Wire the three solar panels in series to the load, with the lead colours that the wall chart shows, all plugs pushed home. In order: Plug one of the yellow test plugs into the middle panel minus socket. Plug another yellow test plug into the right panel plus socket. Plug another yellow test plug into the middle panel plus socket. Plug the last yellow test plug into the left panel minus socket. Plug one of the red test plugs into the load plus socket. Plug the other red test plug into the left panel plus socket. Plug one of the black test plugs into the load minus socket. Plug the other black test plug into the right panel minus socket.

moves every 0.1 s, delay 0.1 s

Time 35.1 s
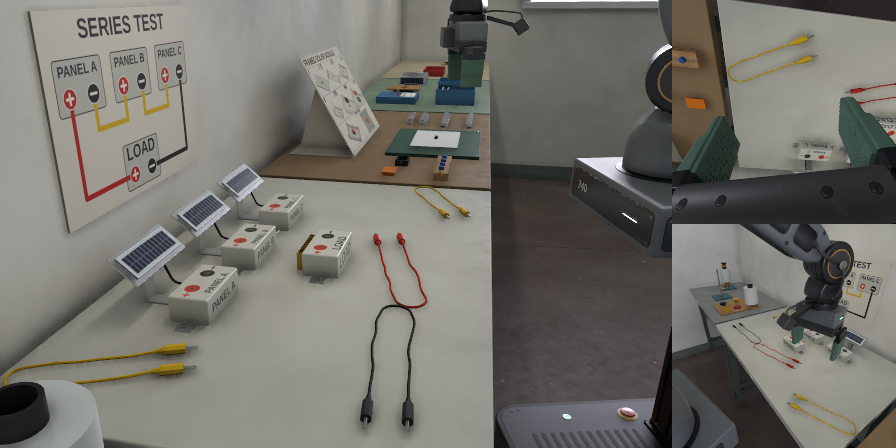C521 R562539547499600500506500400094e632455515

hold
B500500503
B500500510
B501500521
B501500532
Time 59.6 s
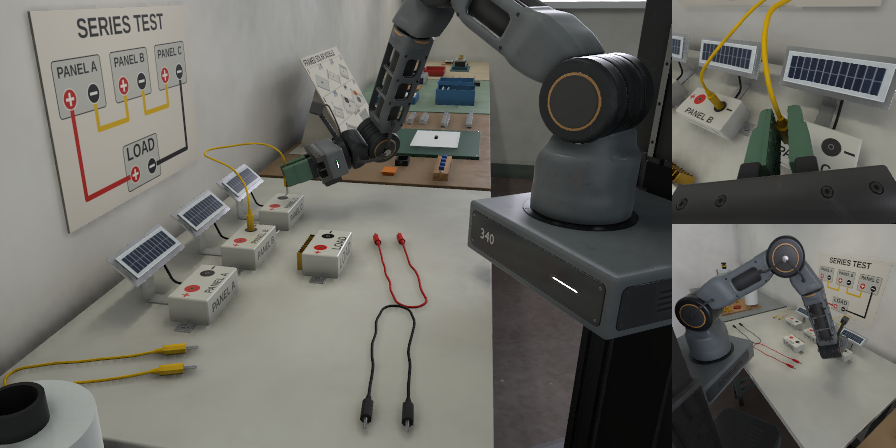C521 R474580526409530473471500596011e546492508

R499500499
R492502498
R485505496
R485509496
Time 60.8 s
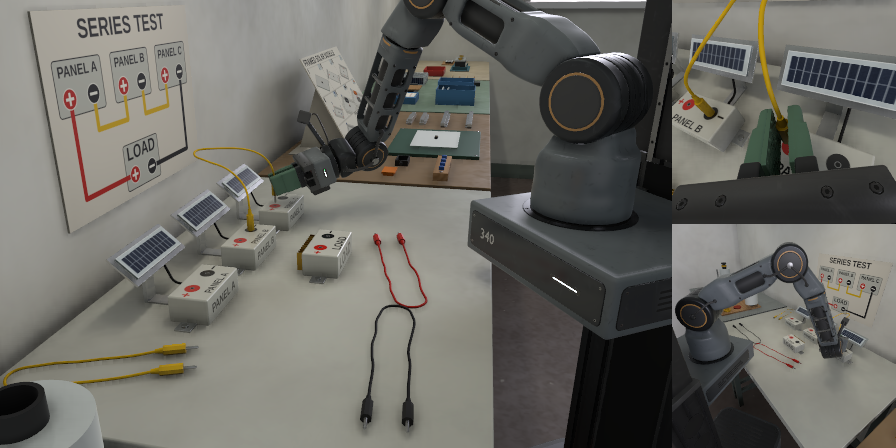C521 R468584525409530473471500596011e542496508

R500505500
R500506500
R500506500
R500506499
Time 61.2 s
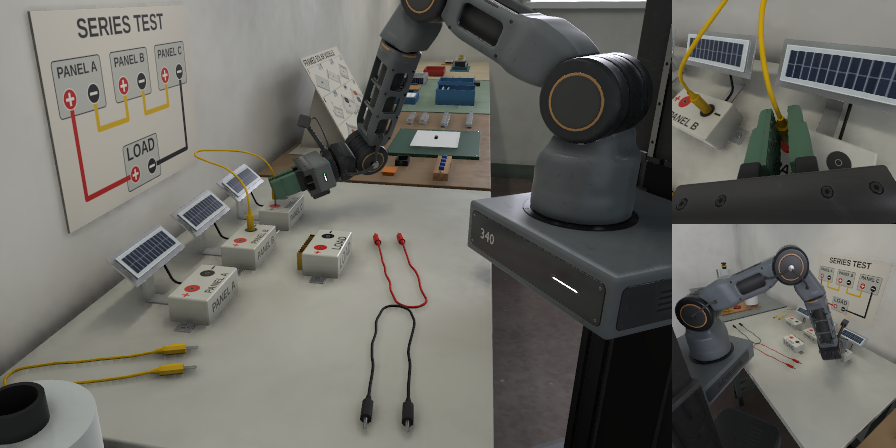C521 R468586525408529473471500596011e542498509

R501507499
R501508499
R501509499
R501508499
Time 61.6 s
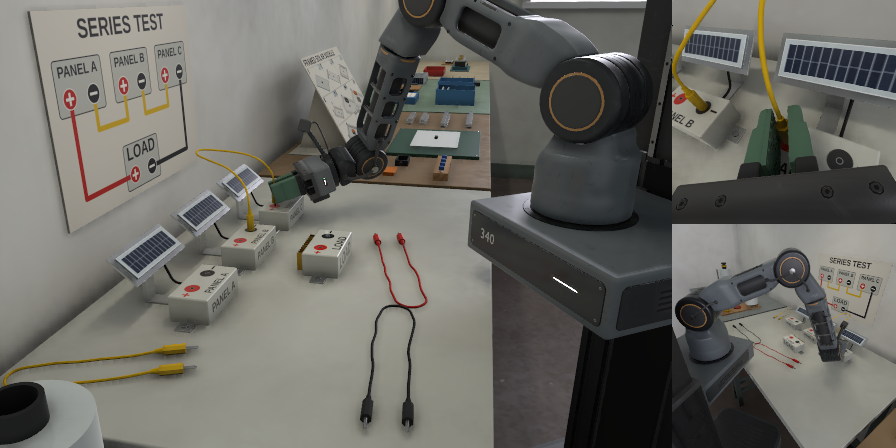C521 R468588525408529473471500596011e541500509

R501510499
R501512499
R501513499
R501513499
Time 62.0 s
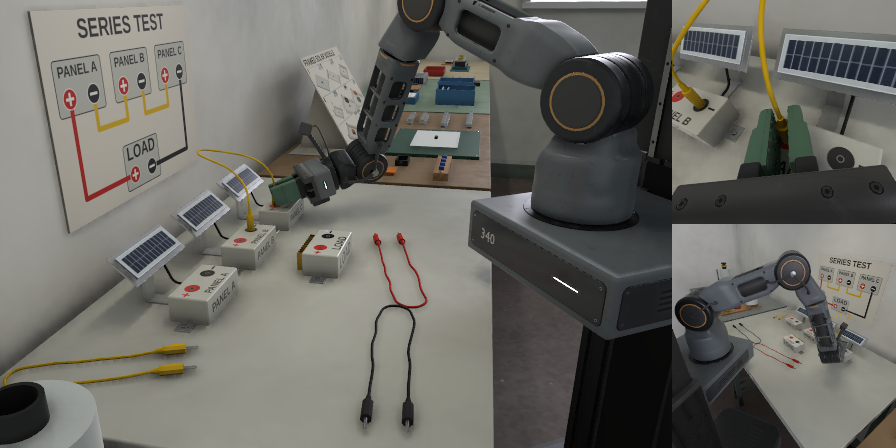C521 R468589525408528472471500596011e541502510

R500501500500500499500
R500501500500500498500
hold
hold
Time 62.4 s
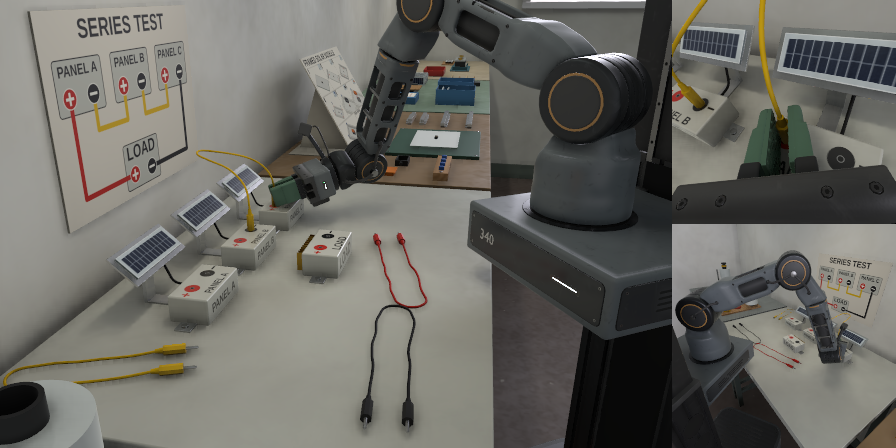C521 R468589525408528472471500596011e541501510

hold
hold
R501501499500500499512
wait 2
R501500500
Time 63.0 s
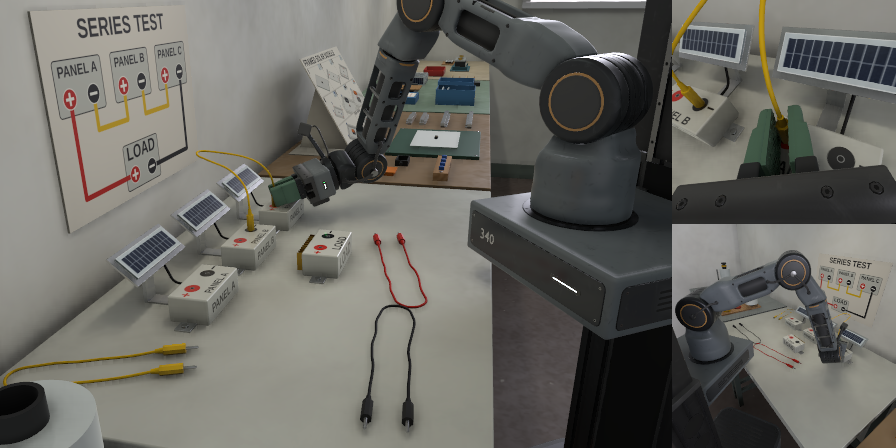C521 R468590525408529472471500596020e541501510

R503499501
R513498504
R523496507
R524492507
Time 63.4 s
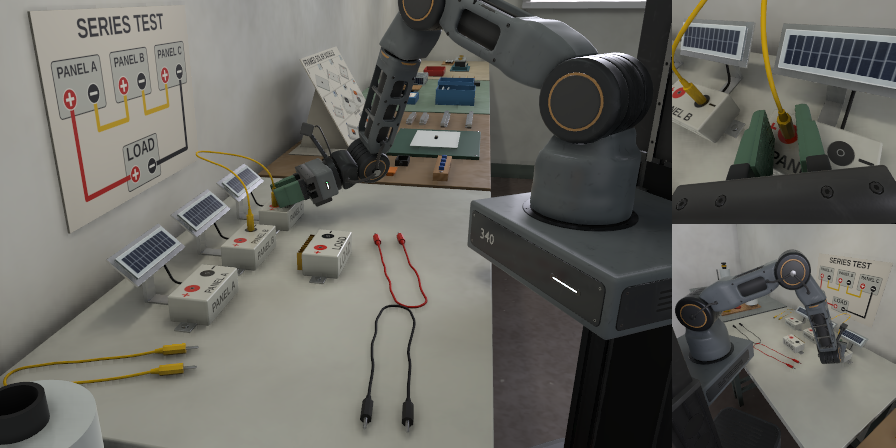C521 R472589526409529472471500596023e544499511

R518485505
R510472503
R505460501502499500500
R501452494509495503500
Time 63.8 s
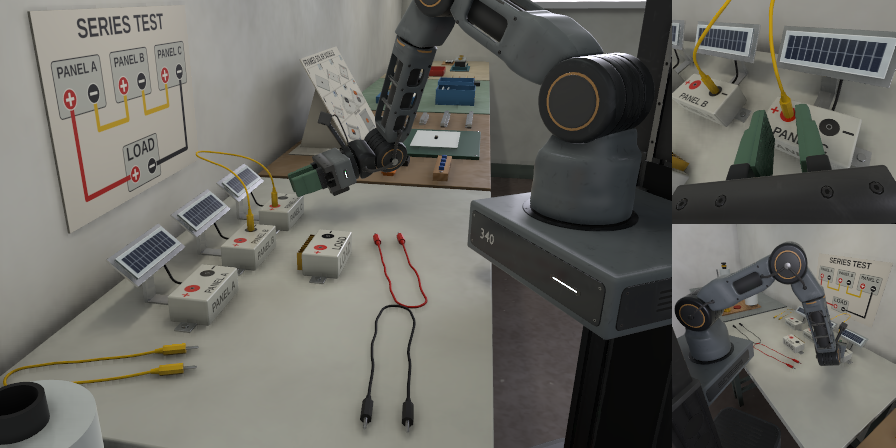C521 R478581528408529472471500596023e549490509

R497451485517489506507
R493459474524482508500
R490471465529476509500
R488482460530473510500
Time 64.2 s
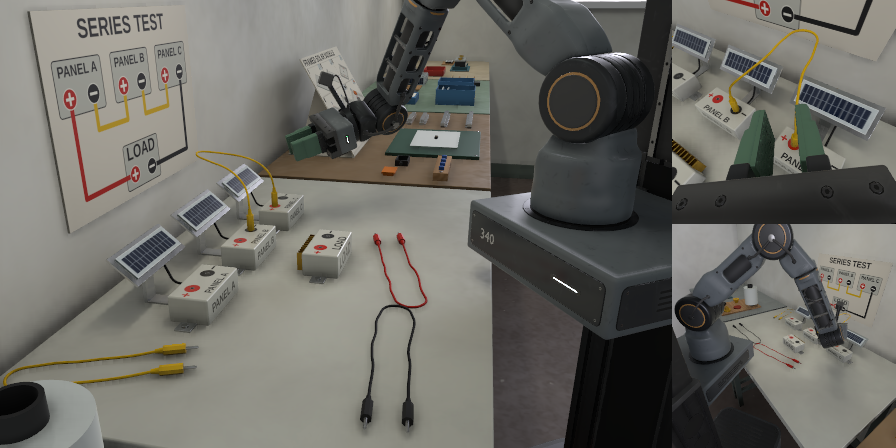C521 R477563520412530464455472585026e552478500

R489487460529472511500
R490491462528472512500
R490494464527472513500
R490497465526471514500
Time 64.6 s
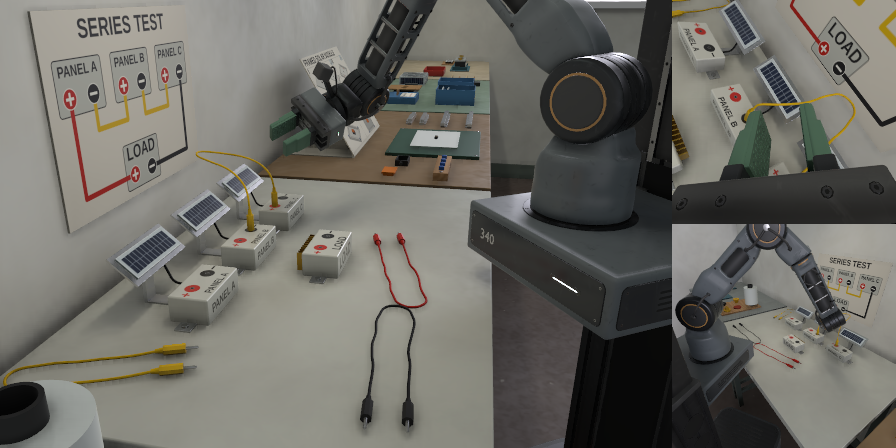C521 R473558504425536444437435543030e549476493

R491498466525471515500
R492499467523471515500
R493500468523470516500
R493502469522469517500
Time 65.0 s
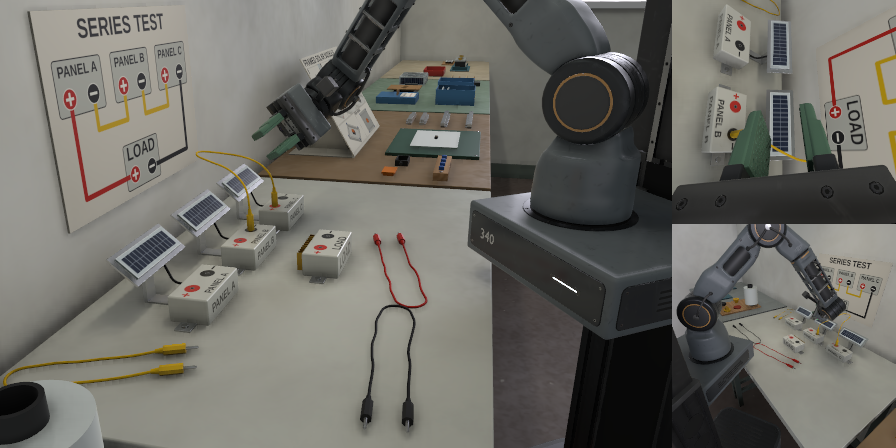C521 R469557490443544430447416490030e545476488

R492502470521469518500
R492502471519470518500
R493503471518469519500
R494504472517468519500
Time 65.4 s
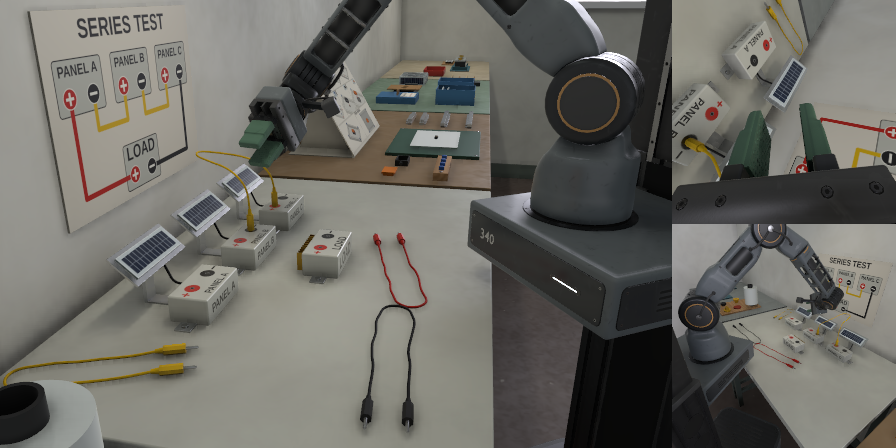C521 R466558477463553424484416448030e540477483

R493504473516468519500
R493504473515468519500
R493505473515467519500
R493506473514466519500
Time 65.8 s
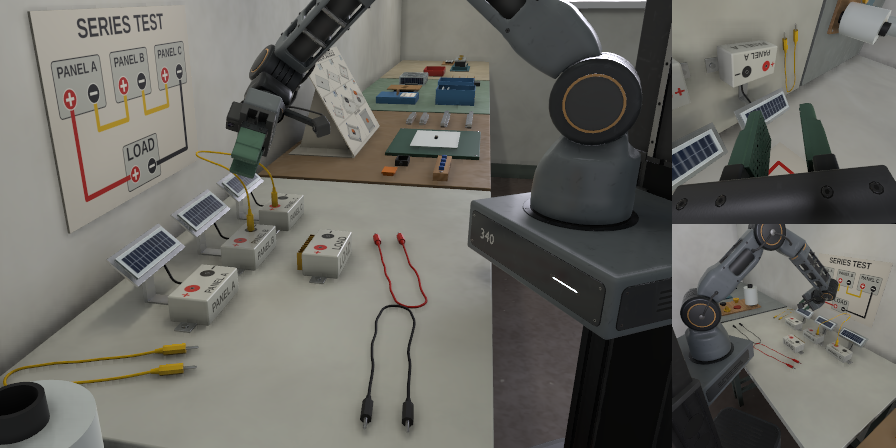C521 R464559465483564425535432435030e535479477

R493506474512466519500
R493507474511466518500
R493507475510465518500
R492508474510464518500
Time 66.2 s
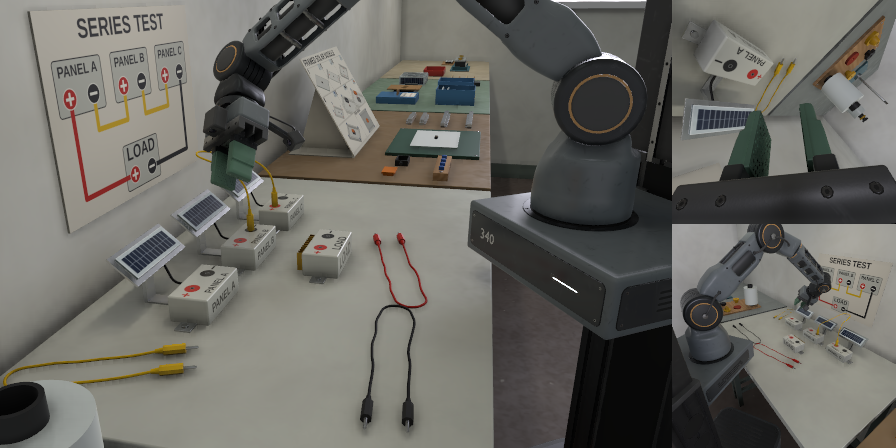C521 R461562454500574433579458454030e530482470

R492509475509464517500
R492509474508464516500
R492510474507463515500
R492511474507463515500
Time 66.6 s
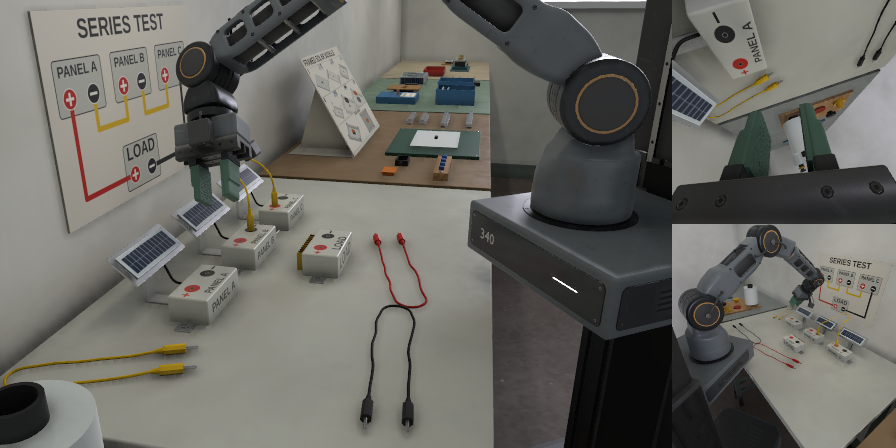C521 R457566444513584447599484499030e525487462

R491512474506463514500
R491513474506462514500
R490515472506461513500
R490516472506462512500
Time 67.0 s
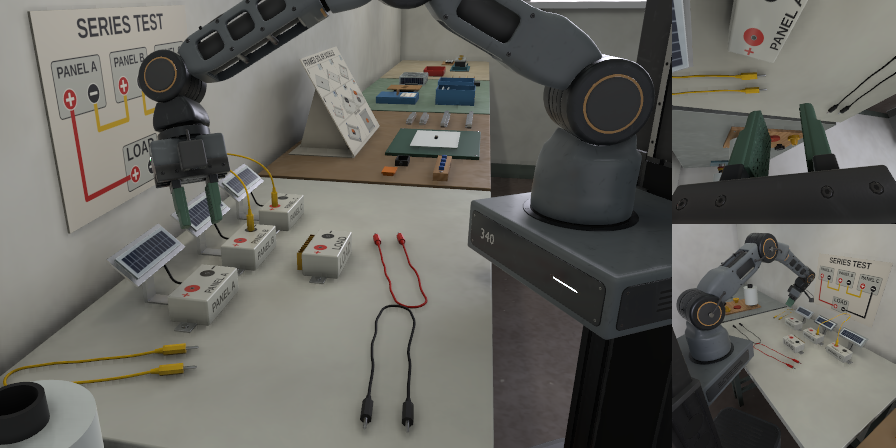C521 R454571432520591465586501551030e521494452

R489519472505461511500
R489523472505461510500
R489527472505461508500
R489533473506461507500
